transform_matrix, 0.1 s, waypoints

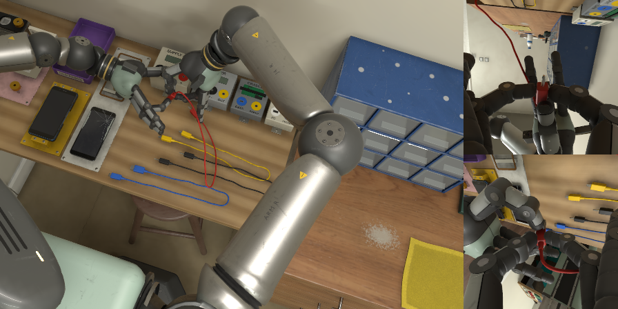R 566 -19 186, -25 49 -83, -6 -87 -49, 5, tips 0 -12 143, 23 85 143, 0 11 145, -23 85 143. L 559 -15 166, -1 -96 -27, 100 -1 -1, 11, tips 0 17 128, 23 -79 144, 0 -12 130, -23 -87 141. Base. Camera 76 -232 1126, 38 4 -92, 31 -95 9
right matrix: 0.965 -0.063 -0.254 0.566 0.073 -0.869 0.490 -0.019 -0.252 -0.491 -0.834 0.186; gripper: 0.005; thumb: 0.000 -0.012 0.143; index: 0.023 0.085 0.143; middle: 0.000 0.011 0.145; ring: -0.023 0.085 0.143
left matrix: -0.012 1.000 -0.014 0.559 0.267 -0.010 -0.964 -0.015 -0.964 -0.015 -0.267 0.166; gripper: 0.011; thumb: 0.000 0.017 0.128; index: 0.023 -0.079 0.144; middle: 0.000 -0.012 0.130; ring: -0.023 -0.087 0.141
base: 0.000 0.000 0.000

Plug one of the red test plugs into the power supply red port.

right matrix: 0.965 -0.066 -0.253 0.566 0.067 -0.873 0.484 -0.019 -0.253 -0.484 -0.838 0.188; gripper: 0.000; thumb: 0.000 0.014 0.128; index: 0.023 0.091 0.138; middle: 0.000 -0.029 0.118; ring: -0.023 0.089 0.139
left matrix: -0.011 1.000 -0.016 0.559 0.268 -0.013 -0.963 -0.015 -0.963 -0.015 -0.268 0.166; gripper: 0.032; thumb: 0.000 0.027 0.129; index: 0.023 -0.093 0.136; middle: 0.000 -0.024 0.130; ring: -0.023 -0.097 0.134
